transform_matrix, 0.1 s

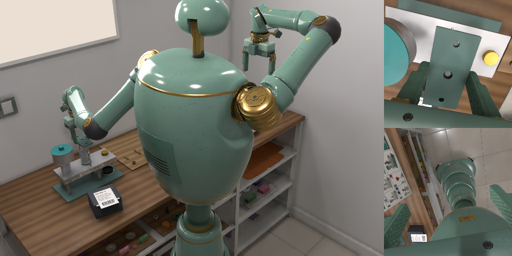R 347 26 582, 0 0 -100, 0 -100 0, 110. L -134 623 240, 0 -1 -100, 100 -1 0, 51. Base. Camera -766 -837 1113, 58 65 -48, 74 -68 -3
right matrix: 1.000 0.000 -0.002 0.347 0.000 -1.000 0.000 0.026 -0.002 0.000 -1.000 0.582; gripper: 0.110
left matrix: 0.009 1.000 0.001 -0.134 1.000 -0.009 -0.006 0.623 -0.006 0.001 -1.000 0.240; gripper: 0.051
base: 0.000 0.000 0.000

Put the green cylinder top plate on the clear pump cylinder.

left matrix: 0.009 1.000 0.000 -0.134 1.000 -0.009 -0.005 0.624 -0.005 0.000 -1.000 0.235; gripper: 0.044
